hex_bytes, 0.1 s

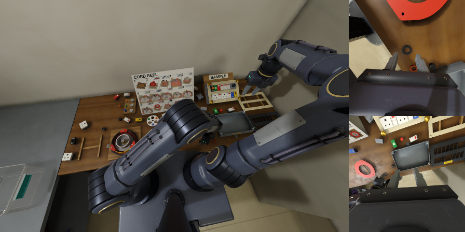R 394 471 413, 0 100 -1, 100 0 -1, 40. L 187 732 246, 0 100 0, 35 0 94, 48. Base. Camera 1588, 0 87 50, 100 0 0

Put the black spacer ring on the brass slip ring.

800800800800800800A3380380084980080080090A800800800
